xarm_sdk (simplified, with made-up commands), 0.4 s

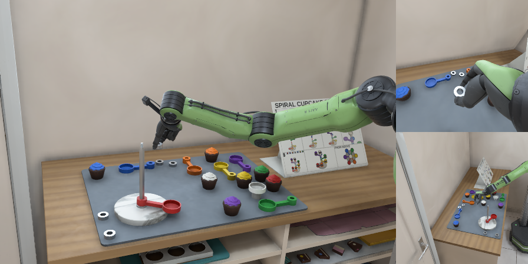R 441 -698 181, 27 -31 -91, -76 -65 0, 16, tips 15 23 124, 15 65 126, 7 44 66, -10 41 59. Base. Camera 925 455 671, -45 -83 -34, -88 46 5
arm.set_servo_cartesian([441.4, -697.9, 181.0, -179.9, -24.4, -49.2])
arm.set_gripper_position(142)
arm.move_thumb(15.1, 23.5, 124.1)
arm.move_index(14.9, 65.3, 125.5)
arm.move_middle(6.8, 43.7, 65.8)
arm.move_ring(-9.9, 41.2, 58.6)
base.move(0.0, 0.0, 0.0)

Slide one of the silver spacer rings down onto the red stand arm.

arm.set_servo_cartesian([493.1, -648.1, 250.6, -179.3, -25.7, -34.5])
arm.set_gripper_position(13)
arm.move_thumb(15.3, 31.2, 122.5)
arm.move_index(15.9, 57.8, 123.6)
arm.move_middle(6.8, 44.7, 64.8)
arm.move_ring(-9.9, 42.1, 57.5)
